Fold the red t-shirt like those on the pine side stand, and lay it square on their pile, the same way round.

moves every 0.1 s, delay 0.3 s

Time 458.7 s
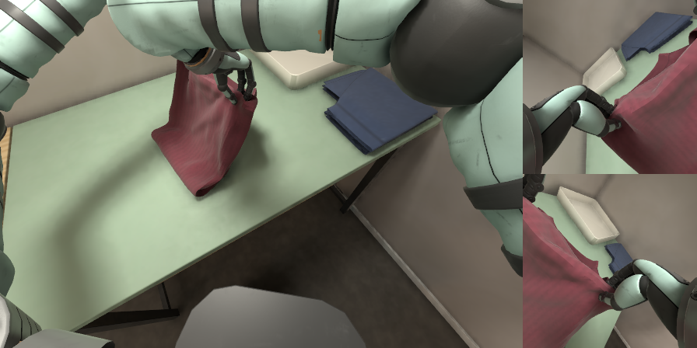C559 R486572337500600500574500567001t514533603i517547606m503546605e536523287 L456572373500600500430500429003t513469604i518453605m504453605e399548299

R499484496501498501500e499501501 L495483494500498501500
R499485497501498500500e499501500 L495484495500498500500
R499486498500497500500e498501500 L496486495500497500500
R499487498500497500500e498501500 L497487495500497500500
R500488497500498500500m501490495e499501500 L497488495500498500500
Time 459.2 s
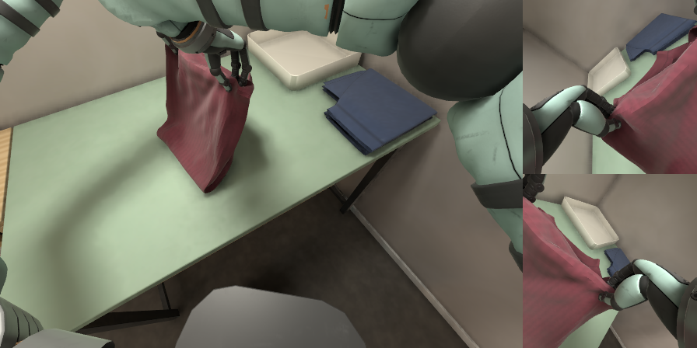C559 R485564336500600500571500570001t514532604i517547606m503546605e536521286 L452564371500600500433500426003t513469604i518453605m504453605e397543297

R500490497500498500500e499503499 L497490495500498500500
L499493497
hold
hold
hold
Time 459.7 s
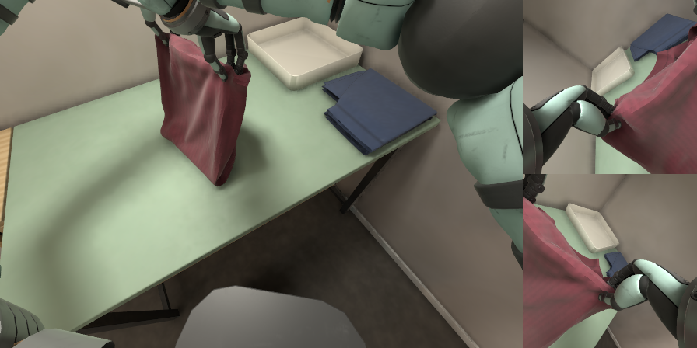C559 R484558336500600500568500574001t514532604i517547606m503545605e536520286 L450558369500600500436500423003t513469604i518453605m504453605e396540295

hold
hold
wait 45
R501494498500499500500 L500494497501499500500
R502490498501498500500 L498491496501498500500
R502488499501497500500 L497488495501497499500
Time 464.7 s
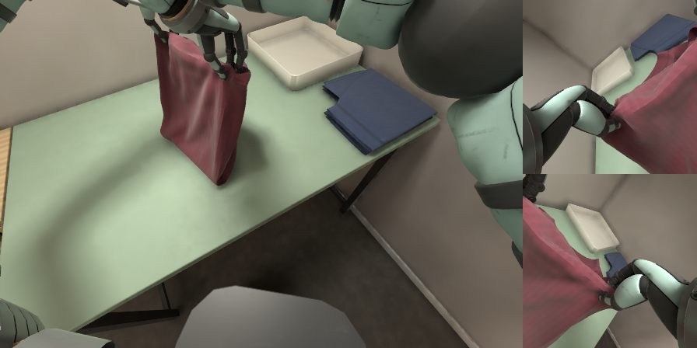C559 R484558336500600500568500574001t514532604i517547606m503545605e536520286 L450558369500600500436500423003t513469604i518453605m504453605e396539295

R502488499501497499500 L497487495501497499500
R502487499502496499500e500494498 L497487495502496499500
R502486500502495499500e501492497 L497487495502496499500
R503485500502495499500e502492497 L497485494502495499500
R504485501503495499500e503491497 L498485494502494499500
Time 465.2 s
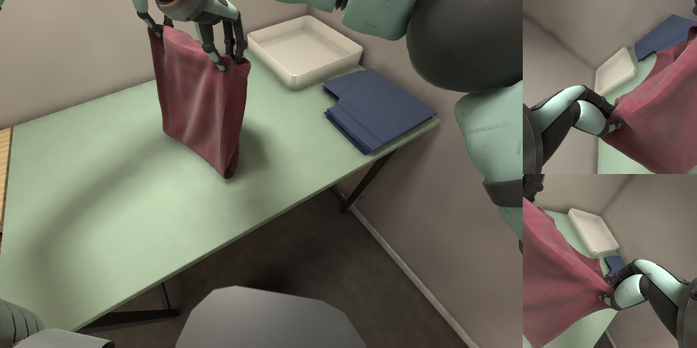C559 R484554336501600501565499576001t514532604i517547606m503545605e536519286 L449554368501600501440502420003t513469604i518453605m504453605e394538294

R504484502503494498500e502494498 L498484494503494498500
R504485502503493498500e504498500 L499485493503494498500m500512494
R505484503503493498500 L499484494503493498500
R505484503503492498500 L499483494504492498500
R506484504504491498500 L500483493504492498500i498522489
